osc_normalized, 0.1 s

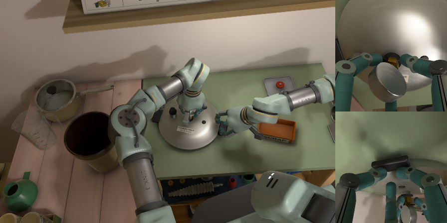R 493 -95 40, 46 32 -83, -16 95 28, 18, tips 0 -16 147, 15 9 147, -15 9 147. L 563 10 65, 6 9 -99, -10 -99 -10, 32, tips 0 24 147, 21 -12 147, -20 -12 146. Base. Camera -18 187 962, 57 -10 -82, -31 -95 -10

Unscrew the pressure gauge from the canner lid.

[0.000, 0.000, 0.000, 0.000, 0.000, 0.000, 0.66, 0.000, 0.000, 0.000, 0.000, 0.000, 0.000, 0.000, 0.000, 0.000, 0.002, 0.000, 0.000, 0.024, 0.031, -0.328, 0.55, 0.000, 0.000, 0.000, 0.000, 0.000, 0.000, 0.000, 0.000, 0.000, 0.000, 0.000, 0.000]
